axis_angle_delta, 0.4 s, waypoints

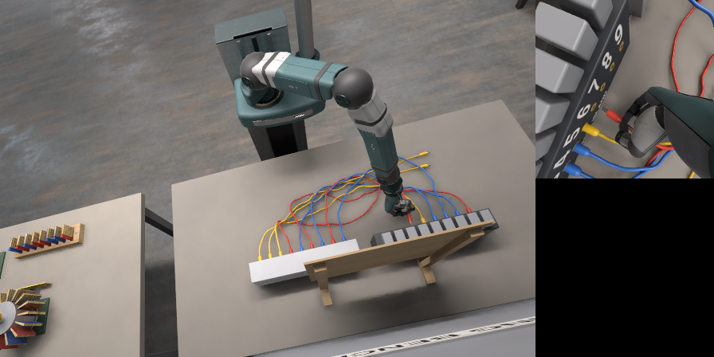R 472 438 866, 32 78 -54, 1 -57 -82, 0, tips 18 41 107, 19 56 108, 7 45 63. Base. Camera 799 75 2004, -45 -11 -89, 12 98 -18

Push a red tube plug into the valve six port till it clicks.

position: 0.4 -0.1 0.0; rotation: 0.29 -0.73 0.61 4.0; gripper: 0.1; thumb: 0.1 0.9 -0.5; index: 0.2 -0.8 -0.4; middle: 0.0 0.0 0.0
base: 0.0 0.0 0.0
